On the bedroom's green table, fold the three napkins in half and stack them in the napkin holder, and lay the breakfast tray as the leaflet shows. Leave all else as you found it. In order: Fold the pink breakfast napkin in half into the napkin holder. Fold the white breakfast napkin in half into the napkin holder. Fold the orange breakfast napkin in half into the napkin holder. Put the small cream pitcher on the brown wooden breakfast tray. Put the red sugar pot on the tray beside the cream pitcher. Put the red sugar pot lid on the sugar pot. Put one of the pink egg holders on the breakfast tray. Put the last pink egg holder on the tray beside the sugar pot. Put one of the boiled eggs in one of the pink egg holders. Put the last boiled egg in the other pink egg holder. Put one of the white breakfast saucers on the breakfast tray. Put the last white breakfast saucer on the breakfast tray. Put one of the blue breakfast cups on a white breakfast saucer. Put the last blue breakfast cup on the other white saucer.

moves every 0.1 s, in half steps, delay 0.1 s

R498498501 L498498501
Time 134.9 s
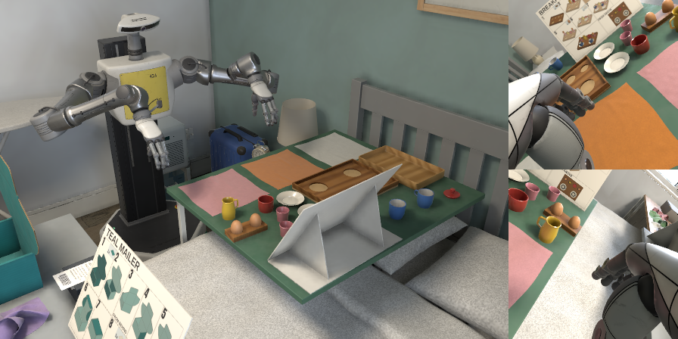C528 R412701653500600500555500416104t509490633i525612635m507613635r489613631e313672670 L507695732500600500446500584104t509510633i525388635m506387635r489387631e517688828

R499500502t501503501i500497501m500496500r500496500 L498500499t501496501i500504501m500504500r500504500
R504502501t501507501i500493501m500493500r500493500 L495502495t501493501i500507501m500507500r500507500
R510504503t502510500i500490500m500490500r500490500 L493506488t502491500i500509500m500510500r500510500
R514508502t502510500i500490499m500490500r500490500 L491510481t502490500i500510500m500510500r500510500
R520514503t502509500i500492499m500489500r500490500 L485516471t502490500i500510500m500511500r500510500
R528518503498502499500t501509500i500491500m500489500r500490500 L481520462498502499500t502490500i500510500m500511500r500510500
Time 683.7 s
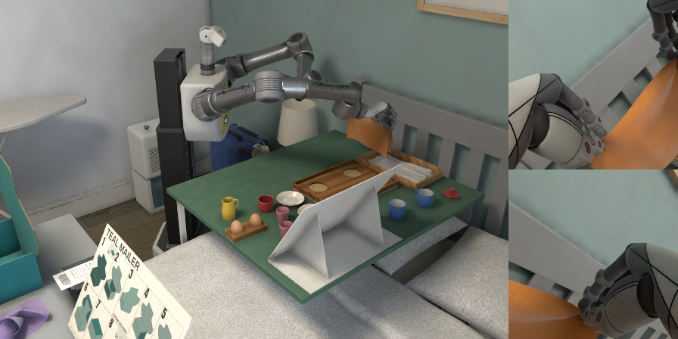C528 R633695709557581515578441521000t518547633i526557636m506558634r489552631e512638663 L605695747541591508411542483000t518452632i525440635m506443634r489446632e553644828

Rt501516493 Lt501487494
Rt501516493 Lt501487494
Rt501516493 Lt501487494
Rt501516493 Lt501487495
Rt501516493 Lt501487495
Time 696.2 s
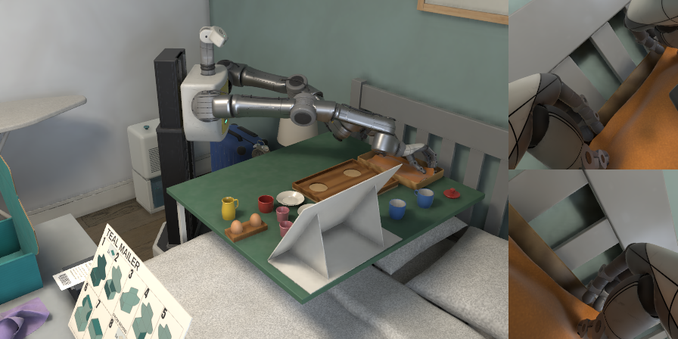C528 R673737694557580482579453540020t516532635i525569636m506569636r489570631e547675705 L644737732532595505407532485020t516468634i524431636m506431635r488431631e549685797

L495496503t500502500i500499500m500499500r500499500
R491492502t500499500i500502500m500501500r500501500 L493492502r500499500
R492486500r500501500 L493486502i500499500r500499500
R492480500 L495482505
R491482502 L495482503
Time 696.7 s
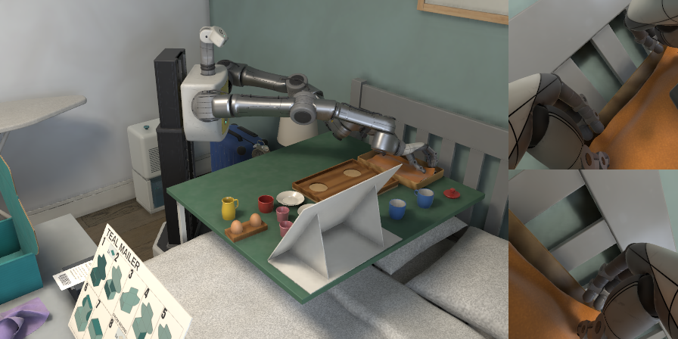C528 R673735694557580482579453540023t515531635i525571636m507571636r489571631e546673705 L644735731532595505407533485024t515470634i524430636m507430635r488429631e549684798

R491482502 L493482502
R490482499 L491482502
R485474496506498502500 L485476502
R477464492512498501500 L476466504498502499500
R474460489514498502500 L472460505e510464523
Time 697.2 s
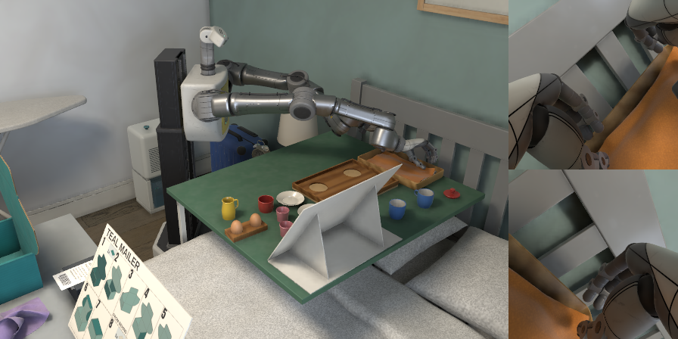C528 R671729693556581486579452538024t515531635i525571636m507571636r489571631e544666701 L641729731532594505407533485024t515470634i524430636m507430635r488429631e551679801

R474458489515496500500 L470460503501502498500
R474460489516496500500 L470462503
R474460489516496502500 L470460504500502500500t500501500i500499500m500498500r500499500
R461456500514498502500t499496500i500503500m500503500r500504500 L459456520500504500500t499504500i500495500m500495500r500495500
R447446511515500500500t499493500i500507500m500507500r500507500 L448452540500506500500t499508500i500492500m500492500r500492500
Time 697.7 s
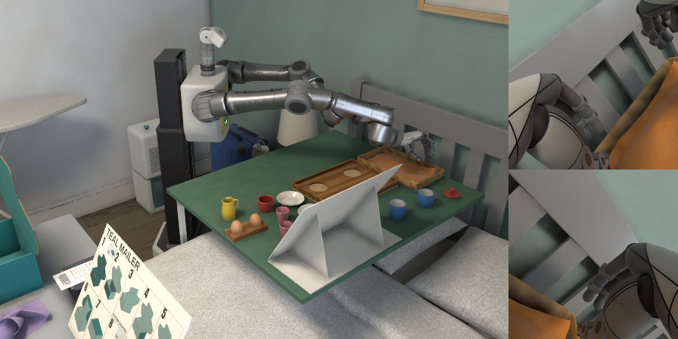C528 R664719690556583498578448533025t515530635i525572636m507571636r489572631e538655690 L633719732534594504407534488027t515471634i524428636m507428635r488427632e554668809

R440440517515500500500t498490500i500509500m500510500r500510500 L439448552499508502500t498510500i500490500m500490500r500490500e518450579
R437440519515500500500t498489500i500510500m500511500r500510500 L438446554499508502500t498511500i500489500m500489500r500489500e511446575
R437444519516500500500t498489499i500511499m500511499r500511500 L441450551501508502500t498511500i500489500m500489500r500489500
R438446517516500500500t498489499i500511499m500511499r500511500 L441452551501508502500t498511500i500489500m500489500r500489500
R440446515516498500500t499491500i500510500m500509500r500509500 L441450551501508502500t499508500i500492500m500492500r500492500
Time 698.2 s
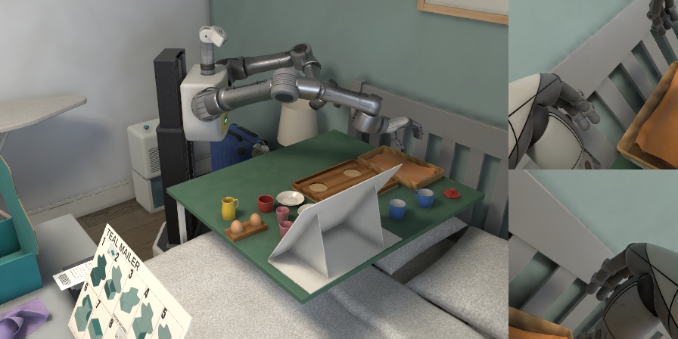C528 R649704695557582509578443525058t513514634i525588635m507588635r489589631e523640674 L617705745535594501407535495060t512487634i525411636m507411635r488410632e557655831

R440446517515500500500t499494500 L441450553501508502500
R428456514510504501500 L442460555501508504500e492468568
R415470509504506501500r500501500 L447470559500510506500e489472572
R408478505501508502500 L451476560500512506500e488478577
R408480505499508502500 L451478560500512506500e487482575
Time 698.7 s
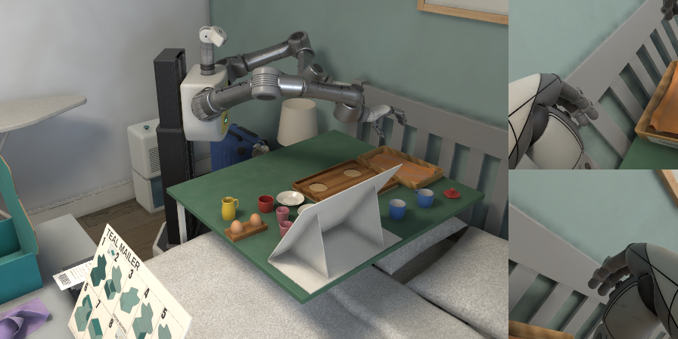C528 R629693697558581512579441517069t512508634i525594636m507593635r489594631e504636658 L603696759533594498406533503069t512492634i525407636m507406635r488406632e554646851

R409480507500508500500 L453480562503512505500e483484574
R407482509500508500500 L452480564503512505500e479484573
R405480506499508502500 L451478562500512506500
R412478506499508502500 L452478558500512506500
R441488505 L469488539
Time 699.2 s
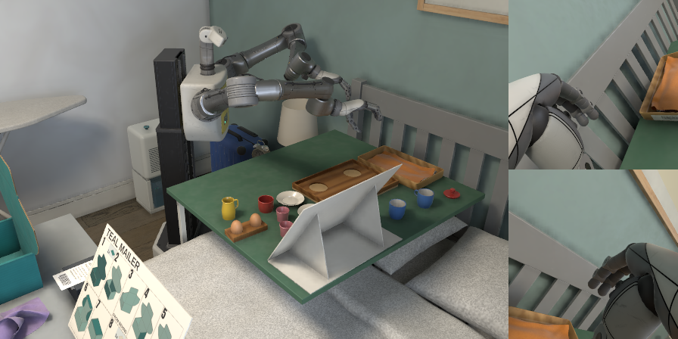C528 R605687698559580508579440511069t512508634i525594636m507593635r489594631e484637646 L590690775529595495406530514069t512492634i525407636m507406635r488406632e548642871

R478498505499502502500 L490496516
hold
R502502501
L497498503
hold
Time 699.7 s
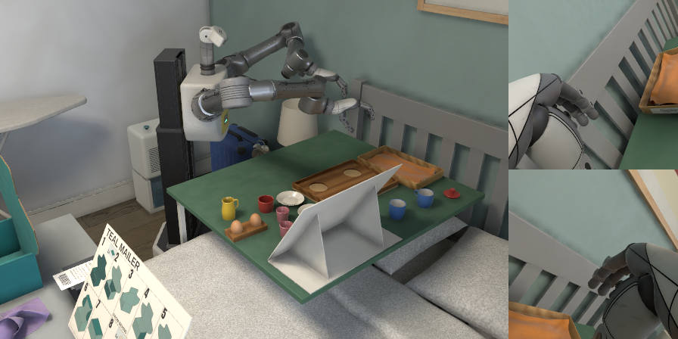C528 R602688698559581507580441510069t512508634i525594636m507593635r489594631e483637646 L589690776528596495405529515069t512492634i525407636m507406635r488406632e547641873

L495496505
R497496503 L497496503
hold
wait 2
Lt500502500i500497500m500504499r500501500
Lt499507501i497491501m499519491r500514497
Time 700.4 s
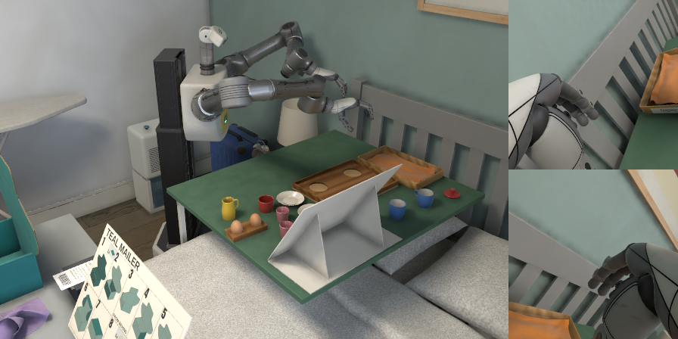C528 R602687699559581507580441510069t512508634i525594636m507593635r489594631e482637646 L589689777528596495405529515069t512492634i525406636m507406635r488406632e547641873

Lt498513500i494486500m499542469r499539480
Lt498515498i493486498m500539453r500548454
Lr501531448
Lt499506499m501506481r502510463
Lm501502493r501501486
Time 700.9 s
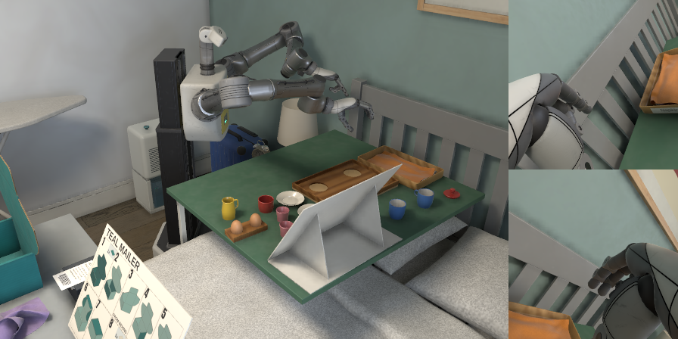C528 R602687699559581507580441510069t512508634i525594636m507593635r489594631e482637646 L589689777528596495405529515072t509508633i517389634m506452587r488457580e547641873

Li499499500m500500494r501500496
hold
hold
R495498503 L500500500t501495501i500507502
R491496502 L505504495498498499500t501492501i500510502
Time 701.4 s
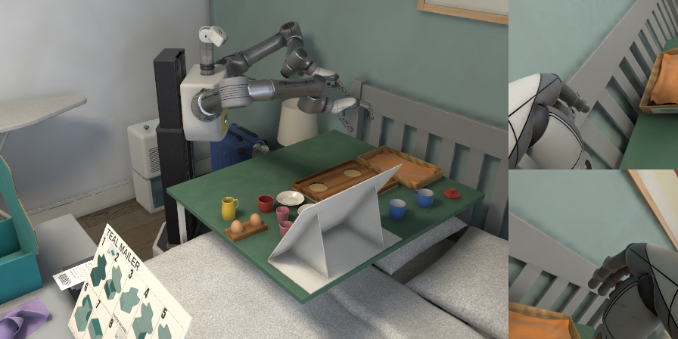C528 R602687699559581507580441510069t512508634i525594636m507593635r489594631e482637645 L589689777528596495405529515074t509510633i516388634m506453580r490457572e547641873

R487496501500502500500 L513508489496496501500t502490501i500511501
R481494501 L522510481495492503500t502490500i500510500
R474494504500504500500 L532514473495490503500t502490499i500509499
R468492504500504500500 L537518468493488502500t502491500i500509500e520518456
R468492504500504500500 L540522465491486502500t502491500i500510500e518516453
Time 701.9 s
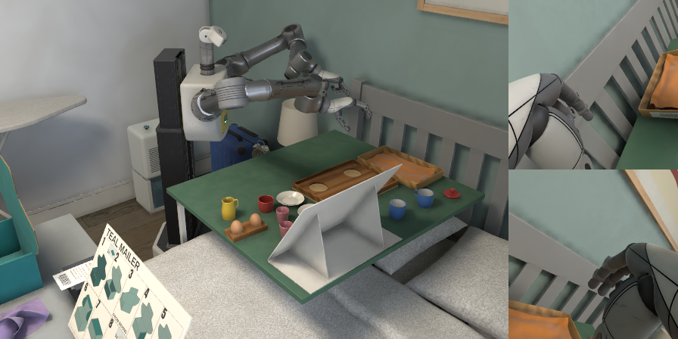C528 R597686699559581506580441508069t512508634i525594636m507593635r489594631e478638644 L595693771527596493404527508048t511494634i516406636m506453580r490457572e551644865

R466492503500504500500 L540522465492486500500t502490500i500510500e519522451
R466494503500504500500 L540520465492486500500t502490500i500511500
R466494503499504502500 L540520465491486502500t502491500i500511500
R468494504499504502500 L540520465491486502500t501492501i500511500
R468492504500506500500 L540520465492486500500t501493500i500511499
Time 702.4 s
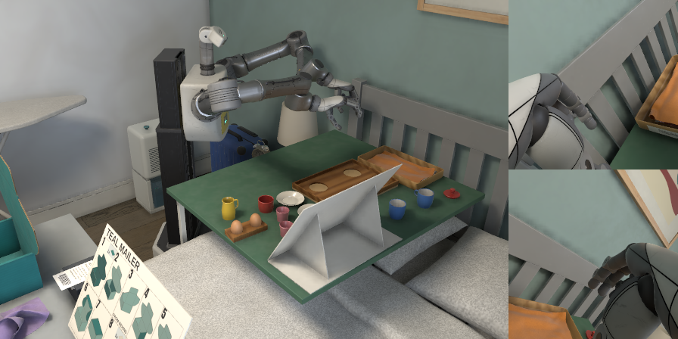C528 R589685699559581504581441505069t512508634i525594636m507593635r489594631e472639642 L606699761525596490403524493026t514479634i516422636m506453580r490457572e555650852

R466492503 L542520466492486500500t501492500i500506500
R466492503500504500500 L542522466491488502500t502491500i500505500
R466492503500504500500 L540522465491488502500t500498499i500504499r500500499e507526448
R465494505499504502500 L540522467492486500500t500492498i501512497m500500498r500500497e505526448
R464494503499504502500 L539524469490486499500t500499500i500501500m500500501r499500500e505530448
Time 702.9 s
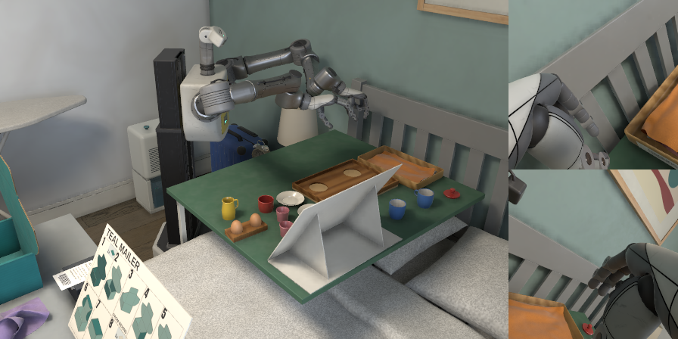C528 R580684699559581502581441502069t512508634i525594636m507593635r489594631e466640640 L618705751524596486404521480011t515470634i517433635m506453580r490457571e558657839

R464492503500506500500 L541530471489486501500t500498501m500500501r500500501e503532449
R464492505500506500500 L540534475489486501500t499500500i500499500m500500501r500500501
R462494504500504500500 L539536477490486499500t500490497i501509497m500500497r500500498
R462494504500504500500 L538536481490484499500t500499500i499498500m501500500r499500500
R462494502499506502500 L536540481488484499500m500500501r500500501
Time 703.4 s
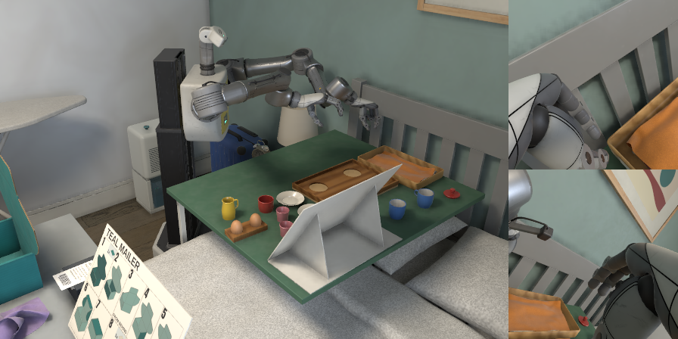C528 R571682699559581499581441498069t512508634i525594636m507593635r489594631e459642638 L629715743524595482408517466000t517462633i518439633m507453578r489457570e558666826

R460492504499506502500 L536540481488486499500
R459492506500506500500 L538542483489486501500
R455492505500506500500 L533542484490488499500
R451492504500506500500 L526542486492490498500
R454492502500506500500 L517534492494494498500
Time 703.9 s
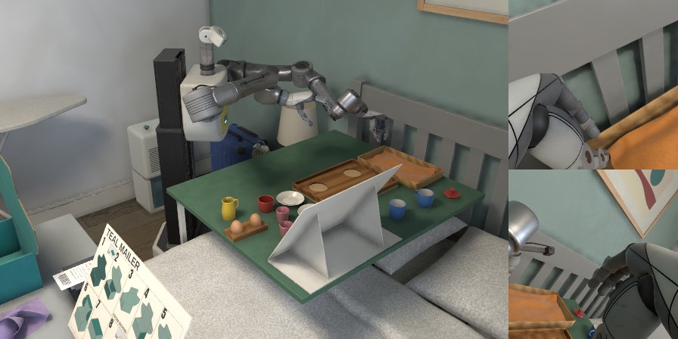C528 R560681699559581496580441493069t512508634i525594636m507593635r489594631e452645637 L639726738525594476412512453007t516466634i517433635m507453580r489457572e556678814

R460494504499506502500 L509524498
R472494503 L504516501
R482496504499502502500e491496504 L499510502e497504489
hold
L498498501
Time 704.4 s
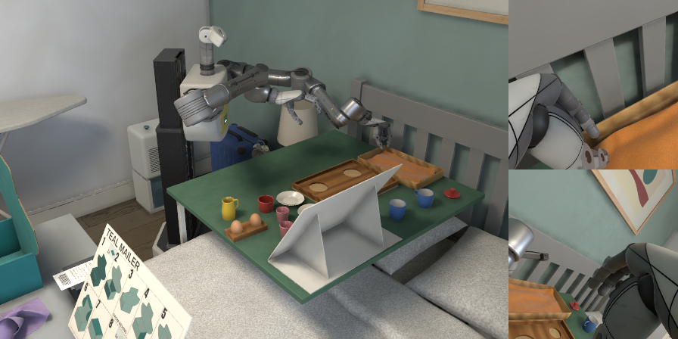C528 R552680699558581494581442490069t512508634i525594636m507593635r489594631e448646637 L641732736526593475413511451007t516466634i517433635m507453580r489457572e556680812

hold
hold
hold
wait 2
L499498502
R499500502
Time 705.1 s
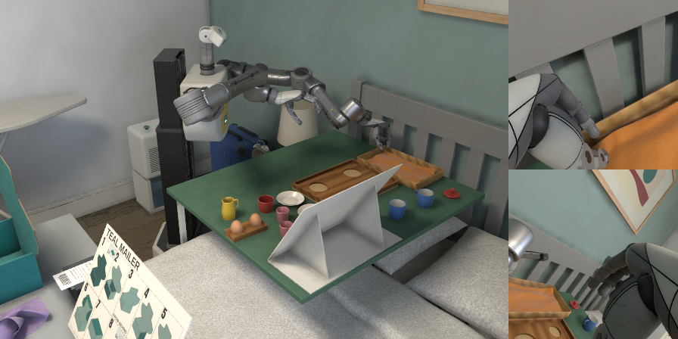C528 R552680699558581494581442490069t512508634i525594636m507593635r489594631e448646637 L641732736526593475413511451007t516466634i517433635m507453580r489457572e555680812

L499498502
hold
L498498501
hold
L497500503
L498504506
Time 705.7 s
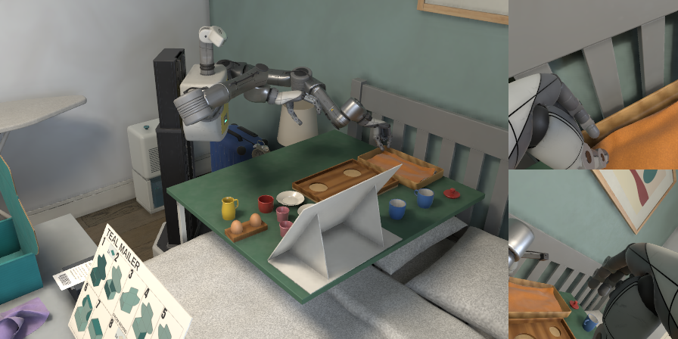C528 R552680699558581494581442490069t512508634i525594636m507593635r489594631e448646637 L641732736526593475413511451007t516466634i517433635m507453580r489457572e555681811

L500506506
L500508506
L498508506
L497506505
L497506503
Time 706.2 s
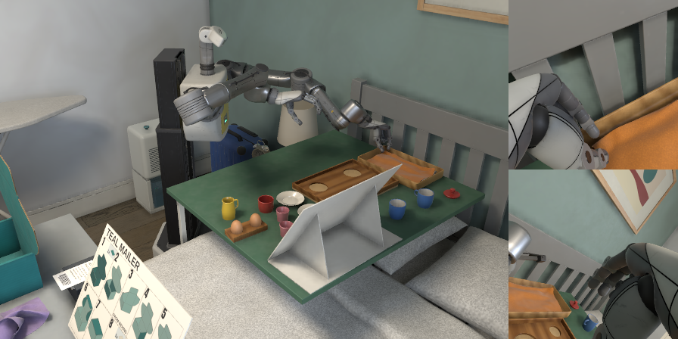C528 R552680699558581494581442490069t512508634i525594636m507593635r489594631e448646637 L642735737526593475413511451007t516466634i517433635m507453580r489457572e556682812

L497506503
L497506503
L497506503
L498506501
hold
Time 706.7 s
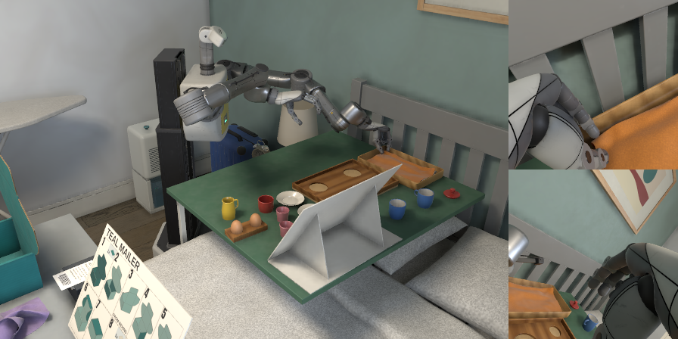C528 R552680699558581494581442490069t512508634i525594636m507593635r489594631e448646637 L642737737526593475413511451007t516466634i517433635m507453580r489457572e555684812

L499498502t500498500i500501500
L501496504t500497500i500502500
L500496506t501489497i502509497m500500497r500500497
L500498506t502482494i503516494
L501498504t501483494i502516494m500500496r500500497
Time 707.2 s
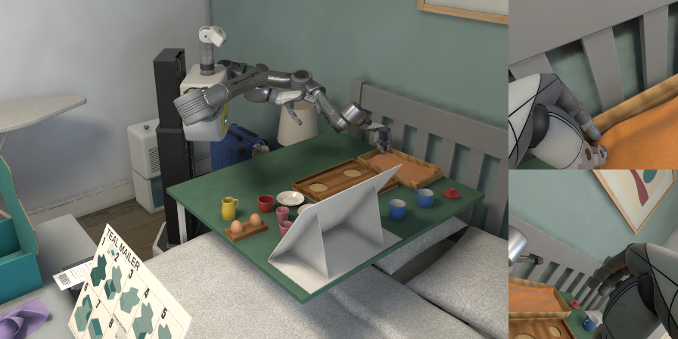C528 R552680699558581494581442490069t512508634i525594636m507593635r489594631e448646637 L642737738526593475413511451000t518456632i518442632m507453578r489456569e556684812

L501498504t500489496i501509497m500500497r500500497
Lt500490496m500500497r500500497
Lt499507503i499492503m500500504r500500504
Lt499504503i499495503r500500505
Lt499502503
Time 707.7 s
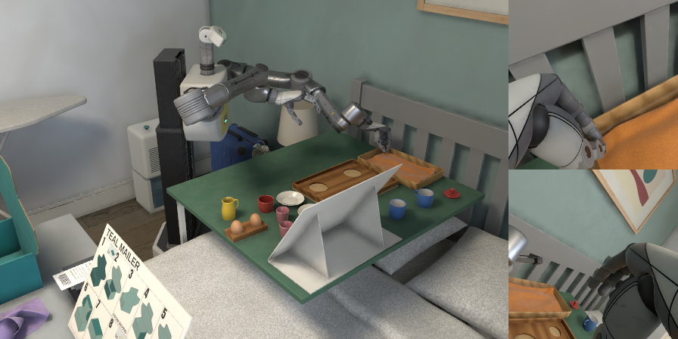C528 R552680699558581494581442490069t512508634i525594636m507593635r489594631e448646637 L643737738526593475413511451000t517459634i517438635m507453579r489457570e555684812

Lt500498501i500502501
Lt501495500i500504500
Lt501494500i500505500
L499496504t501495500i501505500
Lt501495500i501505500
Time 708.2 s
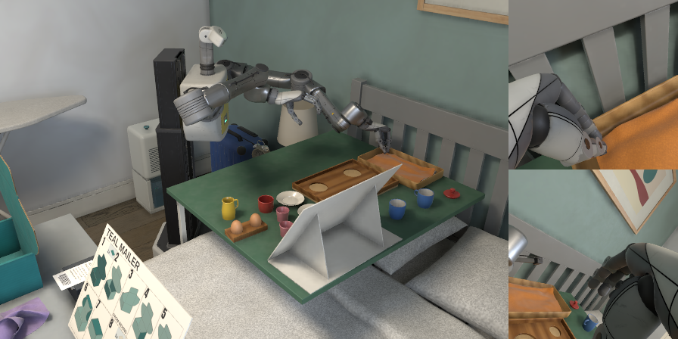C528 R552680699558581494581442490069t512508634i525594636m507593635r489594631e448646637 L643737738526593475413511451000t518454635i517441636m507453580r489456572e556684812

Li501507498
Lt501495499i501505499
Lt502486495i502511496m500500499r500500498
Lt503477492i503519493m500500496r500500497
Lt503473490i504523490r500500497
Lt503473490m500500497r500500497
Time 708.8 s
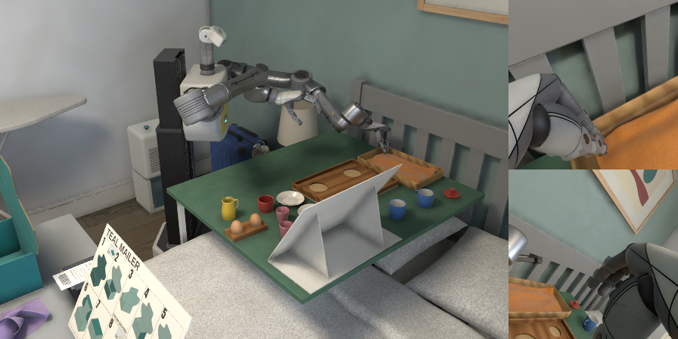C528 R552680699558581494581442490069t512508634i525594636m507593635r489594631e448646637 L643737738526593475413511451000t517455636i520445636m507453577r489456569e556684812

Lt503474490m500500497r500500497
Lt503474490m500500497r500500497
Lt503474490m500500497r500500497
Lt503474490m500500497r500499497
Lt503474490m500500497r500499497
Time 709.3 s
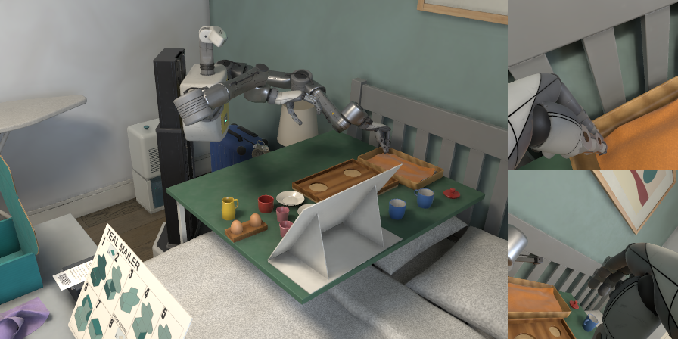C528 R552680699558581494581442490069t512508634i525594636m507593635r489594631e448646637 L643737738526593475413511451000t518454636i518444636m507452573r489456564e556684812

Lt503474490m500500497r500499497
Lt503474490m500499497r500499498
Lt503474490
Lt503474490r500498499
Lt503474490
Lt503474490
Lt503474490
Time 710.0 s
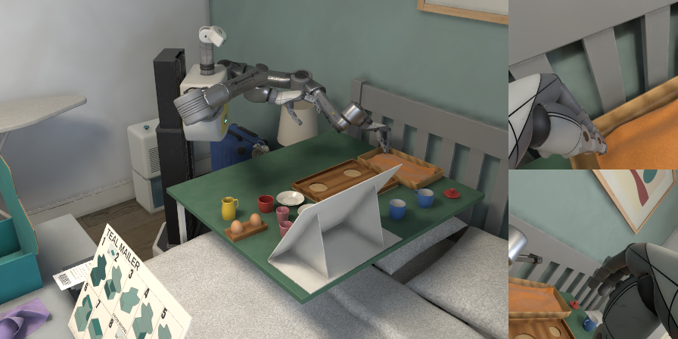C528 R552680699558581494581442490069t512508634i525594636m507593635r489594631e448646637 L643737738526593475413511451000t518454636i518444636m507451568r489453560e556684812

Lt503474490
Lt503474490
Lt503474490
Lt503474490
Lt503474490
Lt503474490
Lt503474490
Lt503474490
Lt503474490
Lt503474490
Lt503474490
Lt503474490
Lt503474490
Lt503474490
L498496501t503478492i504520492m500500501r500501501
L498492501t500492496i501507496m500501505r500502504
L496492501t498509499i499491501m500502508r500501506
Lt498511499i498487500m500500507r500503508
L494498500t498512499i499489500m500499505r500502507
L494498500m500500502
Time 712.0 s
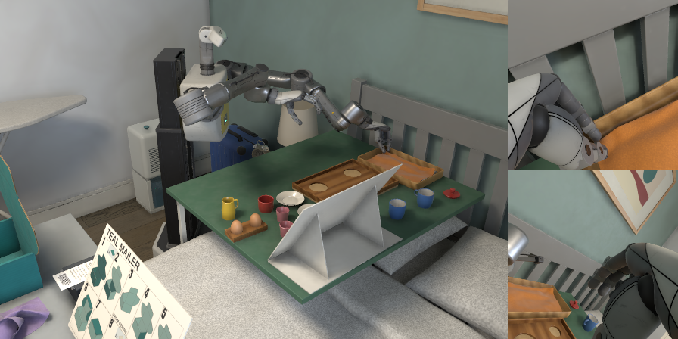C528 R552680699558581494581442490069t512508634i525594636m507593635r489594631e448646637 L643736738526593475413511451005t516464635i517433636m507452577r489457569e556683812

L494498500m500500502
L494498498m500500502
Lm500500502
Lm500501501
L497496503
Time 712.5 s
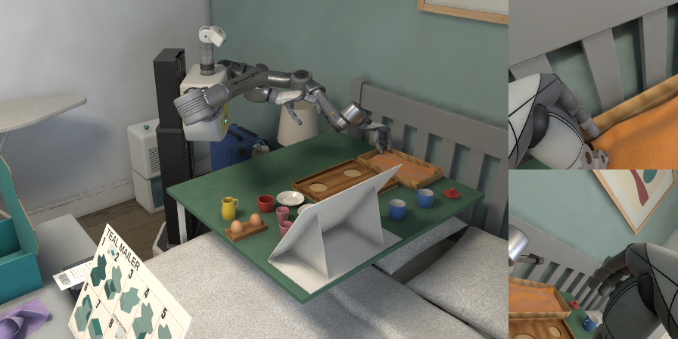C528 R552680699558581494581442490069t512508634i525594636m507593635r489594631e448646637 L642736737526593475413511451009t516467634i517431636m507453580r489457571e555683812

hold
hold
hold
L499498502499502504500t500499500i500503500
L499500504496504509500t501494499i501507498m500500499r500500499
L501500504492504514500t500498500i500502500m499500500r500500501
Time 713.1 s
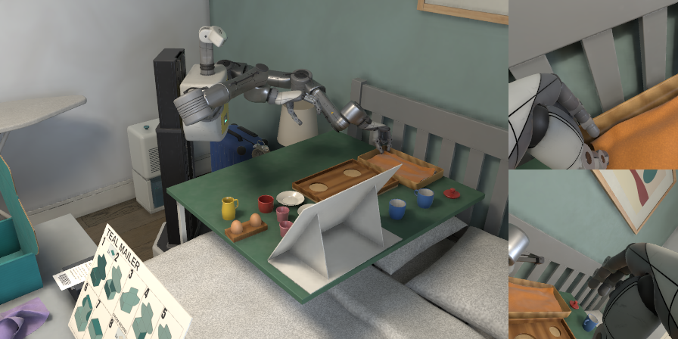C528 R552680699558581494581442490069t512508634i525594636m507593635r489594631e448646637 L642736737524594474413509452008t516467634i517433636m507453580r489457571e556683812

L503498505492506514500t500501500i500498500m500500501r500500501
L499498504495506511500i499496501m500500501
L499500504
L498504501
L498504501
